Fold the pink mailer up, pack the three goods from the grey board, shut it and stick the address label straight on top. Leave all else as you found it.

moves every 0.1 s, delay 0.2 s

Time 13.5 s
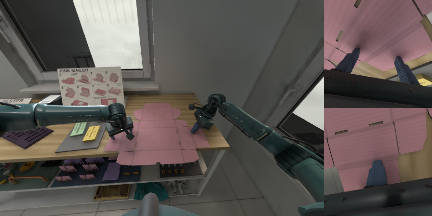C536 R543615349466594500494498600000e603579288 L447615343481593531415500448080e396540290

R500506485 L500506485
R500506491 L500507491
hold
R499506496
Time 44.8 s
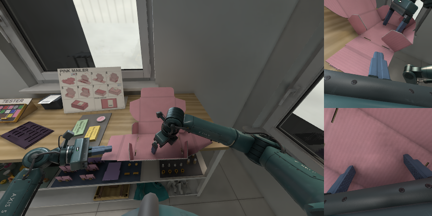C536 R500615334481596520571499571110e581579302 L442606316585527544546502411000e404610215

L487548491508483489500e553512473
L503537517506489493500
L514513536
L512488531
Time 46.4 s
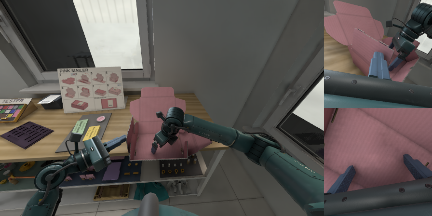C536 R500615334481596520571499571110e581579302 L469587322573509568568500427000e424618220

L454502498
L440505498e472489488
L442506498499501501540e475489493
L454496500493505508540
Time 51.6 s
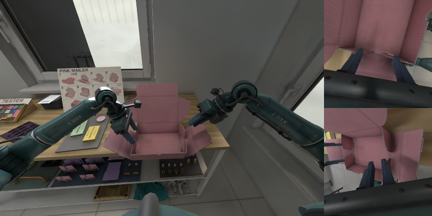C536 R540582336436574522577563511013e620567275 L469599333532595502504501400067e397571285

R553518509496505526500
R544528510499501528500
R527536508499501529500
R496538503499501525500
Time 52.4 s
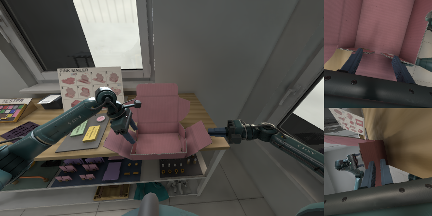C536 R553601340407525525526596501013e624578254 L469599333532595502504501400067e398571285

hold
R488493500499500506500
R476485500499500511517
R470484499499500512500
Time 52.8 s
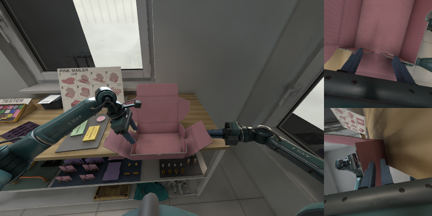C536 R551601340406522525523597501013e623579254 L469599333532595502504501400067e398571285

R469487499499500509527
R468492499499500505500
R468496499500500503523 L499509499499499501489
R472500499
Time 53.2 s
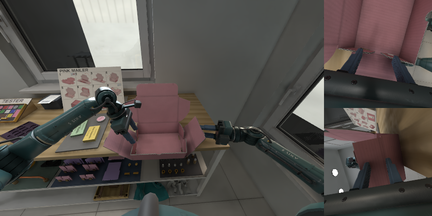C536 R537595339404510525510599500048e619585256 L469599333532595502504501400067e398571285

R479503499500500501519 L499509499498500501483
R488503500500500500500 L499509500
L500508500499500501490
L500509500
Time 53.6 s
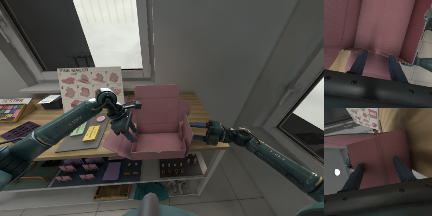C536 R529595339403508525508600500071e616588258 L469600333531595502504500400044e398571285

R499500500500500500504 L500509500499499500492
R494501500500501500500 L500510500
R488501500500502500500 L500509499
R490501500 L500509499499500501500
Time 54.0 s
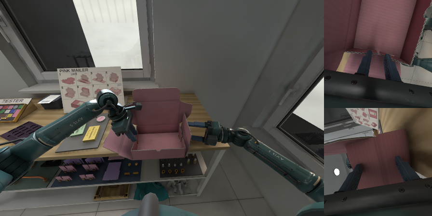C536 R528595339404508526509600500075e616588258 L470601333532595502504501400028e398572285

hold
hold
R492503501501499484503 L500509498
R486506501502499469500e516458529 L499510498
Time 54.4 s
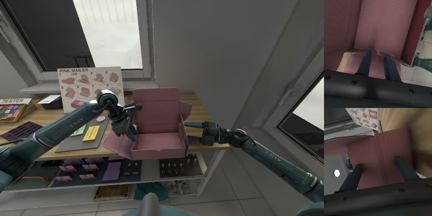C536 R525596339404510526510599500076e616589258 L470602333532595503504502400028e398572285

R487507501503501466500e512458531
R490510500503502470500
R491512500503502473500
R492514500502501474495
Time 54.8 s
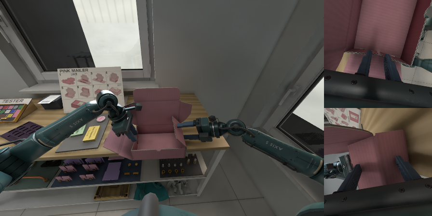C536 R521598339416547529550587503078e620574270 L469601333532595503504502400028e397572285

R493516500502501475500
R494518500501500475490
R496519500500499476500
R496519500499498476490
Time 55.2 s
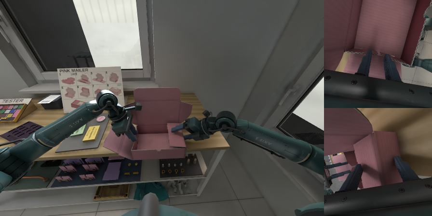C536 R519603339439572532578563505065e615572280 L469601333532595503504502400028e397572285

R498520500498498475489
R498518500496498475490
R500517500495498476490
R500516499496498479490
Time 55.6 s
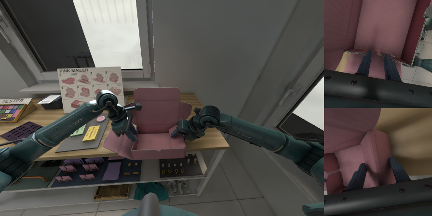C536 R520609339473591530596527506045e604572292 L469601333532595503504502400028e397572285

R501516499497499481500
R502515499497499483490
R505510500498499490490
R505507500498499497490
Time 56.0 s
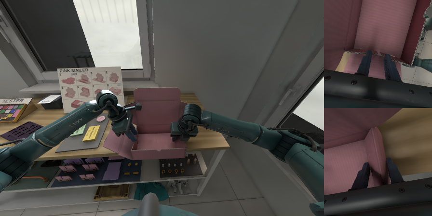C536 R521613339496596527600502506030e594571301 L470601333532595503504502400028e397572285

R507505500498500500490
R507503500498500500490
R506502500499500500490
R504501500499499500490
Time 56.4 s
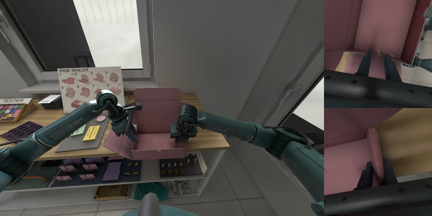C536 R523614339499596527600500506020e594571300 L470601333532595503504502400028e398572285

R503501500499499500490
R502501500498500500491 L500510499
R501501499498500500492
R501501499499499500492
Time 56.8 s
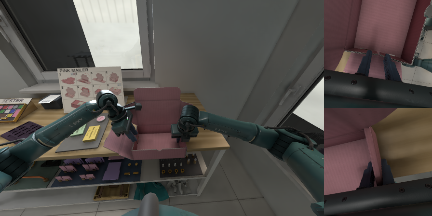C536 R524614339499596527600500506015e595571300 L470601333532595503504502400028e398572285

R501501499499499500493
R500501500499500500494
R500501500499500500494
R499501500499499501494
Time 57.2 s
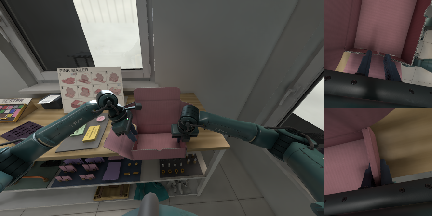C536 R524614339499596527600499506011e595571300 L470601333532595503504501400028e398572285

hold
hold
hold
hold
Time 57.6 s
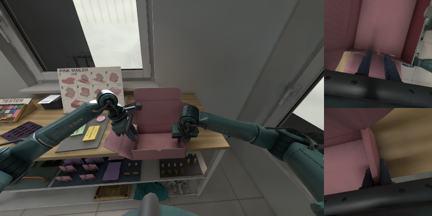C536 R524614339499596527600499506009e595571300 L470601333532595503504501400028e398572285

hold
hold
hold
hold
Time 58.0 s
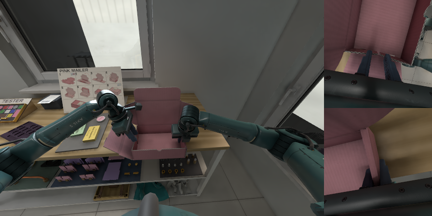C536 R524615339499596527600499505009e595571300 L470601333532595503504502400028e398572285

hold
L501509499
L503506499
L502496499
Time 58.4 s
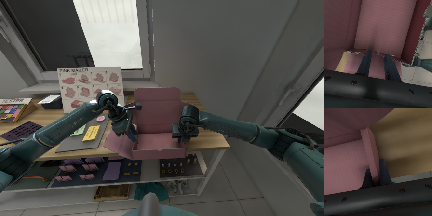C536 R524615339499596527600499505009e595571300 L470601333532595503504501400028e398572285

L498485499497498500484
L492480499494487495500
L486483498490474490500
L483487498488467487500
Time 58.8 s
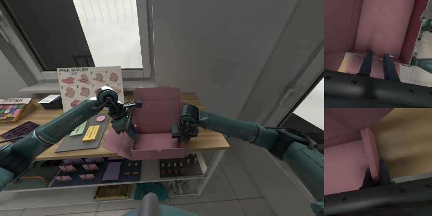C536 R524614339498597526600500507009e595571299 L468596332535594501517495402012e397570285

L483487499487466487500
L483487499487466487500
L483488499488467487500
L483488499488467487500
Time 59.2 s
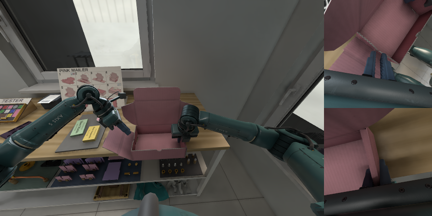C536 R524614339498597526600500507009e595571299 L462591332549587504554473420012e389572277

L483488499487467487500
L484489499487467487500
L484491499487467487500
L483493499487467487500
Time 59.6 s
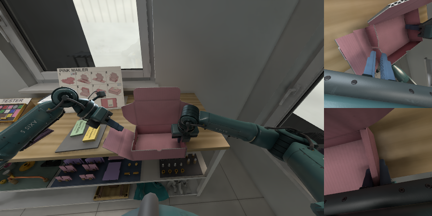C536 R524614339498597526600500507009e595571299 L455586332560578516576449460012e381572266

L479496499488468486500
L466502500492479480500e483500457
L453509501497490474500e486504451
L455523503501497470500e495515458
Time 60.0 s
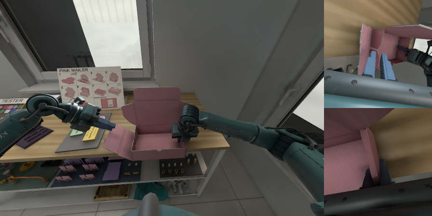C536 R524615339498597526600500507009e595571299 L442585331570564531566425503012e374572252

R500500500 L469534504503499469500e508530473
L500538504503499473500
L526535503502499481500
L528521501501500490500
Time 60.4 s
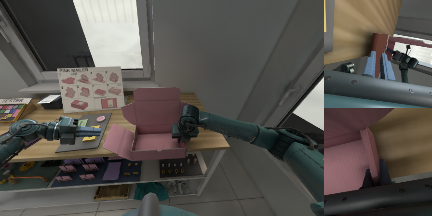C536 R524615339498597526600500507009e595571299 L433596333588533534534406502012e376582239

R500500500500500500500
hold
L500500500
hold
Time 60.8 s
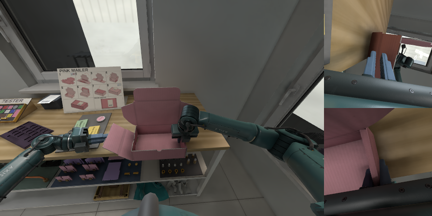C536 R524615339499597526600500506009e595571299 L440601333591524535526403501012e380588239

hold
L510494499500500494500
L520489499501500489518
L528487500501500489500
L531488501500500492526
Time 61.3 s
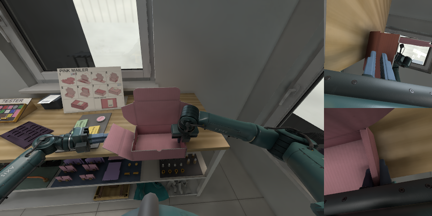C536 R524615339499597526600500507009e595571299 L445598333592515535516401501022e382591239

L532491502500500494500
L531495502500500496522
L528500502
L523503501500499501523
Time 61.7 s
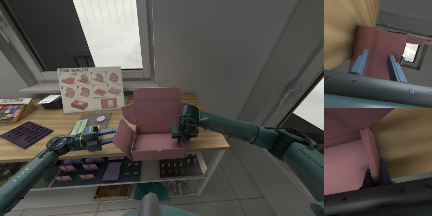C536 R524615339498597526600500507009e595571299 L459595334593508535508400501057e386595242

L520503501500499504500
L519502501500498508511
L516502501500498517500
L512504501499498525500
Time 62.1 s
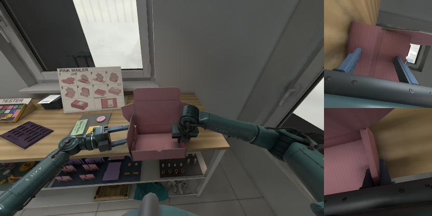C536 R524615339498597526600500507009e595571299 L467596334592516537517401501078e387595245

L509506501499498528500e486471524
L509509500499498528500
L509512500499498527500
L508514501499498526495
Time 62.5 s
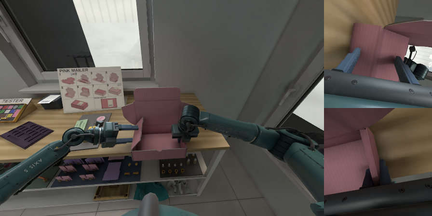C536 R524615339498597526600500507009e595571299 L471598334579547539550413503078e381584254

L507515501499499525500
L505516500498500524490
L503517500497501524500
L502518500496501524490
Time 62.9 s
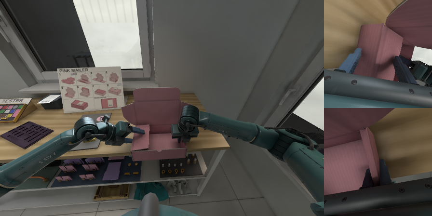C536 R524615339499596527600499507009e595571299 L473605335554575539580440505065e386581265

L500517500495502525488
L500516500493502525490
L498514499493502523490
L498513499493501520490
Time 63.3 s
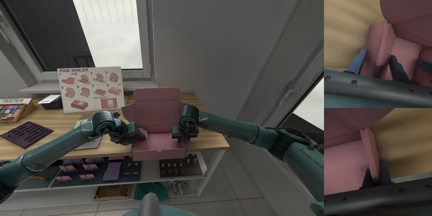C536 R524615339499596527600499506009e595571299 L472610335524591533596473506044e395579278

L497513499494501519500
L497513499495501517490
L494508499497500510484
L494504499499500503490
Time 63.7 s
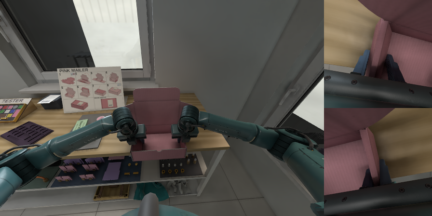C536 R524615339499596526600499507009e595571299 L471614335501596527600497506029e404576287

L494502499499500500490
L494501499500500500490
L497500499500500500493
L499500500500500500495
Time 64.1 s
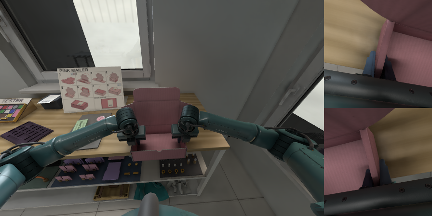C536 R524615339499597526600499507009e595571299 L468615334498597526600500506010e403575287

L499501500500500500495
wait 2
B504500500
B516500500
B530500499
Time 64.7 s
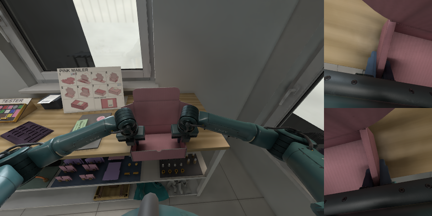C536 R524615339499597526600499507009e595571300 L468615334499597526600500506009e402575287

B537500499
B532500499
B517500499
hold
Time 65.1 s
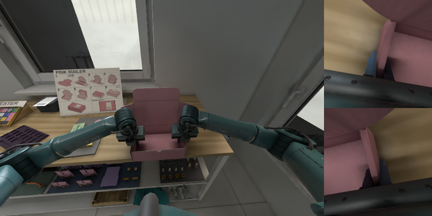C536 R524615339499597526600499507009e595571299 L468615334498597526600500506009e403575286

L500500499
hold
hold
hold
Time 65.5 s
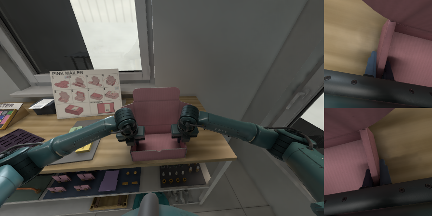C536 R524615339499597526600499507009e595571300 L468615334499597526600500506009e403575286

R501498499507500498507 L499499500507500504507
R503496499514500496500 L499497500513500507500
R503497501517499493500 L498498502516500510500
R503500505517499490507 L497501505516500513500
